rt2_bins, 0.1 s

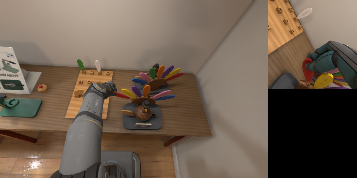R 444 13 188, 2 -31 -95, 100 3 1, 2, tips 13 32 105, 18 46 105, 4 46 106. Base. Camera 108 -62 770, 53 -5 -85, 1 -100 6

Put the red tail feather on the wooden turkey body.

0 128 126 128 128 128 128 255 128 128 128 128 128 128 128 128 128 128 128 128
